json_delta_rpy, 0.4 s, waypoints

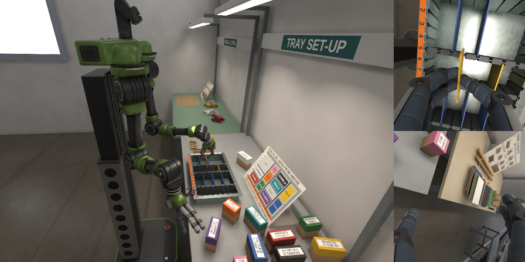R 299 -546 1135, 42 -65 -63, 35 -53 77, 126, tips 0 -75 146, 12 74 147, -12 74 147. L 460 100 1004, -10 12 -99, 99 9 -9, 0, tips 0 7 144, 12 -7 146, -12 -6 146. Base. Camera 257 -1029 1791, 10 89 -45, 99 -10 2

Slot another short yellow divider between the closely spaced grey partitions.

{"right": {"thumb": {"thumb_x": 0.0, "thumb_y": 0.1, "thumb_z": 0.0}, "index": {"index_x": 0.0, "index_y": -0.1, "index_z": 0.0}, "middle": {"middle_x": 0.0, "middle_y": -0.1, "middle_z": 0.0}}, "left": {"position": {"x": 2.2, "y": -21.9, "z": -7.6}, "rotation": {"roll": -0.5, "pitch": 0.6, "yaw": -3.5}, "thumb": {"thumb_x": 0.0, "thumb_y": -22.0, "thumb_z": -12.0}, "index": {"index_x": 0.0, "index_y": 19.2, "index_z": -10.1}, "middle": {"middle_x": 0.0, "middle_y": 20.2, "middle_z": -11.2}}, "base": {"forward": -0.3, "left": 0.0, "turn_left": 0.0}}
